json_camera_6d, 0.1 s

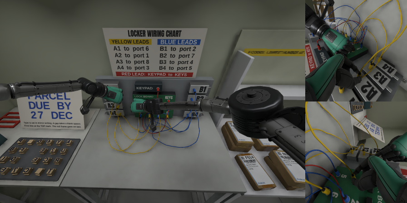R -81 44 724, 1 5 100, -100 -1 1, 0, tips 13 35 124, 17 57 126, 7 45 63, -10 43 56, -22 42 51. L -208 -14 680, -21 0 98, -93 -32 -20, 1, tips 15 -35 125, 18 -57 126, 7 -45 63, -10 -43 56, -22 -42 51. Base. Head 0 36. Camera 609, 0 -78 -63
{"right": {"position": [-0.081, 0.044, 0.724], "rotation": [-0.014, 0.999, -0.049, -1.000, -0.013, 0.009], "gripper": 0.000, "thumb": [0.013, 0.035, 0.124], "index": [0.017, 0.057, 0.126], "middle": [0.007, 0.045, 0.063], "ring": [-0.010, 0.043, 0.056], "little": [-0.022, 0.042, 0.051]}, "left": {"position": [-0.208, -0.014, 0.680], "rotation": [-0.316, 0.946, -0.068, -0.926, -0.323, -0.196], "gripper": 0.001, "thumb": [0.015, -0.035, 0.125], "index": [0.018, -0.057, 0.126], "middle": [0.007, -0.045, 0.063], "ring": [-0.010, -0.043, 0.056], "little": [-0.022, -0.042, 0.051]}, "base": [0.000, 0.000, 0.000], "head": [0.000, 0.627]}

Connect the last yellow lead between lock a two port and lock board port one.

{"right": {"position": [-0.081, 0.046, 0.723], "rotation": [-0.013, 0.999, -0.051, -1.000, -0.012, 0.008], "gripper": 0.000, "thumb": [0.014, 0.044, 0.121], "index": [0.018, 0.046, 0.122], "middle": [0.007, 0.045, 0.063], "ring": [-0.010, 0.043, 0.056], "little": [-0.022, 0.042, 0.050]}, "left": {"position": [-0.208, -0.013, 0.679], "rotation": [-0.316, 0.946, -0.071, -0.926, -0.324, -0.195], "gripper": 0.000, "thumb": [0.016, -0.047, 0.121], "index": [0.018, -0.043, 0.122], "middle": [0.007, -0.045, 0.063], "ring": [-0.010, -0.043, 0.056], "little": [-0.022, -0.042, 0.051]}, "base": [0.000, 0.000, 0.000], "head": [0.002, 0.627]}
